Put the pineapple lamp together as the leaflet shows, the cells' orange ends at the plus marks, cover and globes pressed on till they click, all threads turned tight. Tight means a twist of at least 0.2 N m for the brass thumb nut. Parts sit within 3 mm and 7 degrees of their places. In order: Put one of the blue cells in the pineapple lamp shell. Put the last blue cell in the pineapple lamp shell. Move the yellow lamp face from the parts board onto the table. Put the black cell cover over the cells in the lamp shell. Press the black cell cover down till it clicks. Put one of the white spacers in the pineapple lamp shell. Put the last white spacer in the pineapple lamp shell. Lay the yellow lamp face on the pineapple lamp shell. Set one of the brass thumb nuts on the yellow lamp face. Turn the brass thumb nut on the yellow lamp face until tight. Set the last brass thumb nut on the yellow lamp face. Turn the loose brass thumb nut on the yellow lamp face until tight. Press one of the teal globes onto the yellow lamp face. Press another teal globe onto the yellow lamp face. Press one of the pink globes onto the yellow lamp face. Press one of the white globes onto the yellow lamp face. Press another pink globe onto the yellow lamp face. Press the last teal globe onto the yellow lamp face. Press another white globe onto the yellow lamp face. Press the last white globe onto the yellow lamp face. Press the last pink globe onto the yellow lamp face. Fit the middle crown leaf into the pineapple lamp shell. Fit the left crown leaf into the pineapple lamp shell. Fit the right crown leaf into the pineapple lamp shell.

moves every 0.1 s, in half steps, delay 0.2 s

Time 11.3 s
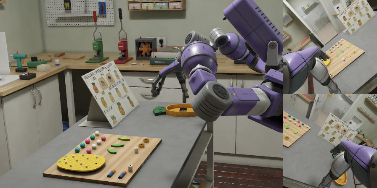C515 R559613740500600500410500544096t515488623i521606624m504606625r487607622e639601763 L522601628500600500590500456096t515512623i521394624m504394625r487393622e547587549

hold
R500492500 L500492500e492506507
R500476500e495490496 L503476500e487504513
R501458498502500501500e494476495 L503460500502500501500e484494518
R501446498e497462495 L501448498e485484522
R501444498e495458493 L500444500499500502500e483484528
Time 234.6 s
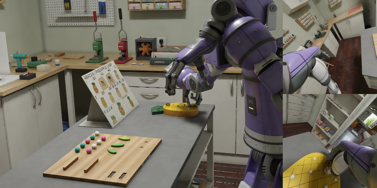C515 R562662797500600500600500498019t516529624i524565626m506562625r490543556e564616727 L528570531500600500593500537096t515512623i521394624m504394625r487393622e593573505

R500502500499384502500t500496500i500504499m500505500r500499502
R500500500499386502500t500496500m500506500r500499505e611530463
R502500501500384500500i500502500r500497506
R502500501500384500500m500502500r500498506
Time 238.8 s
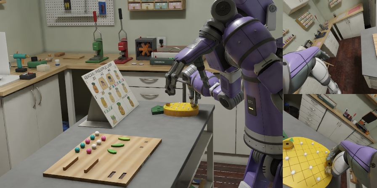C515 R562663797499600500547500588015t515532624i525564625m506562624r490540560e593630714 L528570531500600500593500537096t515512623i521394624m504394625r487393622e593573505

R498500499500612497500t503521493m500492497
R498500499497606498500t503519493i498488496
R500500497498576499500r500501499
R500498497498536499500
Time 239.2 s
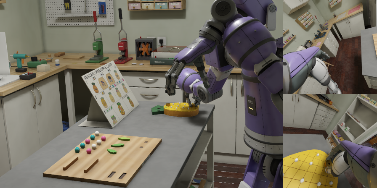C515 R562663797499600501594501535016t515532624i524564625m506562625r490542557e570623722 L528570531500600500593500537096t515512623i521394624m504394625r487393622e593573505

Rr500501499
Rt503519494i498489497m500493497
Rt502515495i498491497m500495498
R500500500500500500500
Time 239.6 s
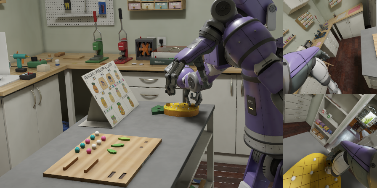C515 R562663797500600500600500492016t515531624i524564625m506562625r490543556e562614728 L528570531500600500593500537096t515512623i521394624m504394625r487393622e593573505

R500500500500498500500t501510497i499494498m500496498
R500500500500494500500t500503500i500498500m500499500
R500500500500476500500t500499500i500501500m500501500
R502500501500438500500t500499500i500501500e550554466
R502500501500404500500t500498500i500502500m500502500
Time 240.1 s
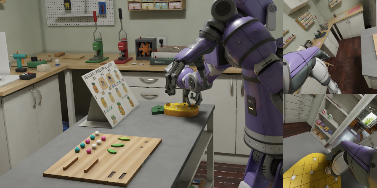C515 R562663797500600500600500494018t515531624i524564625m506563625r490543556e563614728 L528570531500600500593500537096t515512623i521394624m504394625r487393622e593573505

R500500500500390500500t500498500i500502500m500502500
R500500500500384500500t500496500i500504500m500504500r500499503
R500500500499386502500t500496500r500498506e612530461
R500500500499386502500i499502500r500497507
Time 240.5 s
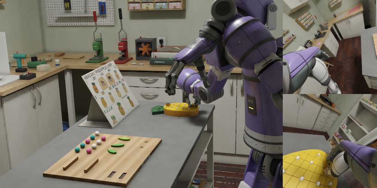C515 R562663797501600500587499550023t515528624i524567626m506566625r490543556e576626719 L528570531500600500593500537096t515512623i521394624m504394625r487393622e593573505

R502500501499386502500r500499506
R502500501500386503500r500500504
R502500501500384503500
R500500503500384503500r500500502
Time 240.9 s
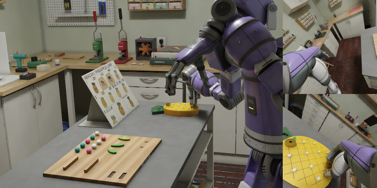C515 R562663797501600499523500597030t515524624i524570626m506569625r490540563e598630712 L528570531500600500593500537096t515512623i521394624m504394625r487393622e593573505

R502498504498386503500
R502498504498386503500
R502498504498388503500i500499500e501444554
R499498504498390503500
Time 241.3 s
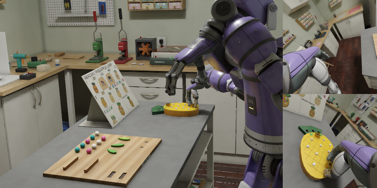C515 R562663797502600500444501583030t515524624i523570626m506569625r490541566e615621715 L528570531500600500593500537096t515512623i521394624m504394625r487393622e593573505

R498500503498392503500
R498498503500396503500
R499498502500432503500
hold
